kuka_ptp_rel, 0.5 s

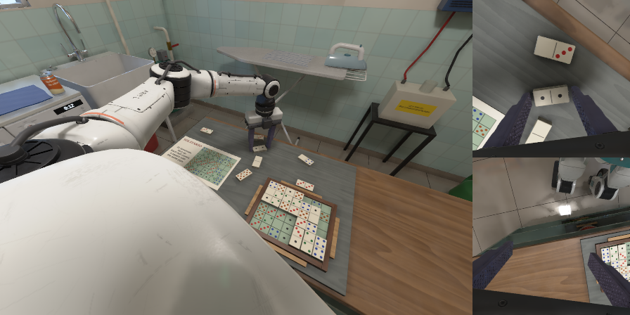R joints 117 52 -90 127 -64 97 -104, 322 -188 271, 0 0 -100, 0 100 0, 128. L joints 83 47 -98 61 92 -77 -103, 561 407 35, 0 0 -100, 89 -45 0, 68. Torso joints 365. Base. Head 49 46. Camera 123 61 535, 46 52 -72, 75 -66 0

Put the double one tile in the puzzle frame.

L: PTP_REL {A1 0.92, A2 -0.24, A3 -2.33, A4 -0.26, A5 1.44, A6 1.09, A7 -0.19}
L: GRIP(54.4)
